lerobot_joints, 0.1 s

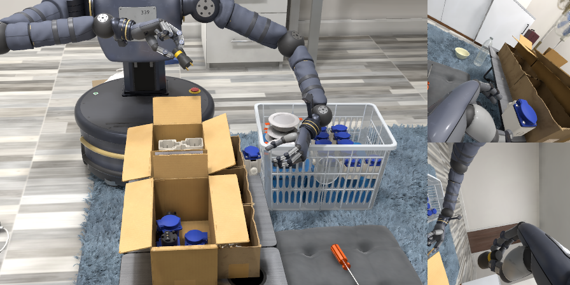R joints 89 34 -84 129 32 -22 17, 409 119 631, 59 62 -51, -38 78 51, 14, tips 16 31 124, 26 59 126, 6 61 125, -10 43 56, -22 42 51. L joints 7 67 -29 71 161 -49 -29, 495 411 319, 10 -92 -37, -99 -13 6, 60, tips 15 -9 124, 24 -84 125, 6 -84 125, -10 -40 66, -21 -39 59. Torso joints 155. Camera 1984 111 1254, -86 7 -51, 7 100 1
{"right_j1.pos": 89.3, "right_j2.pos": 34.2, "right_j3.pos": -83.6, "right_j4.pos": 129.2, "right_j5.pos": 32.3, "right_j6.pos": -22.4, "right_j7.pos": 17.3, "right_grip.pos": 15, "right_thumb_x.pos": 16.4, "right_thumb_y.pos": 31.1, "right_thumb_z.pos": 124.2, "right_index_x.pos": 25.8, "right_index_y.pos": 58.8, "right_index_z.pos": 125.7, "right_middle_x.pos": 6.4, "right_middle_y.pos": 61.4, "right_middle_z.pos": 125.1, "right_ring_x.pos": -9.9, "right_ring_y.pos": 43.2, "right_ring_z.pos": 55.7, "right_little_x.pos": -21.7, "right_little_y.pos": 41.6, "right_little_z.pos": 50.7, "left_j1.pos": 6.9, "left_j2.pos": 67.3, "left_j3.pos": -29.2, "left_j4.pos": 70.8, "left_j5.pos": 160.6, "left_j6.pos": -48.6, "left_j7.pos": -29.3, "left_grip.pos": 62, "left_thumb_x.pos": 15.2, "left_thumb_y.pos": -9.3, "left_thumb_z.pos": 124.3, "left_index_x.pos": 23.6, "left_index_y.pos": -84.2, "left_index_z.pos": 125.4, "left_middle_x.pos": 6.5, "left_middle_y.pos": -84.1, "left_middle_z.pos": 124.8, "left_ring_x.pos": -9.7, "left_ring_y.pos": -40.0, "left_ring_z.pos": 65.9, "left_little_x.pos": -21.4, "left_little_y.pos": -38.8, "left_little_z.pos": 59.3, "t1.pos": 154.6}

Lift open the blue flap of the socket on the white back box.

{"right_j1.pos": 89.4, "right_j2.pos": 34.2, "right_j3.pos": -83.6, "right_j4.pos": 129.3, "right_j5.pos": 32.3, "right_j6.pos": -22.4, "right_j7.pos": 17.3, "right_grip.pos": 1, "right_thumb_x.pos": 20.2, "right_thumb_y.pos": 65.0, "right_thumb_z.pos": 109.2, "right_index_x.pos": 20.8, "right_index_y.pos": 40.9, "right_index_z.pos": 117.7, "right_middle_x.pos": 5.2, "right_middle_y.pos": 43.6, "right_middle_z.pos": 116.1, "right_ring_x.pos": -10.0, "right_ring_y.pos": 43.5, "right_ring_z.pos": 55.5, "right_little_x.pos": -21.3, "right_little_y.pos": 41.6, "right_little_z.pos": 50.7, "left_j1.pos": 6.9, "left_j2.pos": 62.5, "left_j3.pos": -25.4, "left_j4.pos": 66.5, "left_j5.pos": 158.6, "left_j6.pos": -54.7, "left_j7.pos": -32.3, "left_grip.pos": 63, "left_thumb_x.pos": 15.2, "left_thumb_y.pos": -9.5, "left_thumb_z.pos": 124.4, "left_index_x.pos": 23.6, "left_index_y.pos": -84.4, "left_index_z.pos": 125.4, "left_middle_x.pos": 6.4, "left_middle_y.pos": -84.2, "left_middle_z.pos": 124.8, "left_ring_x.pos": -9.7, "left_ring_y.pos": -40.0, "left_ring_z.pos": 66.0, "left_little_x.pos": -21.1, "left_little_y.pos": -38.8, "left_little_z.pos": 59.4, "t1.pos": 154.1}
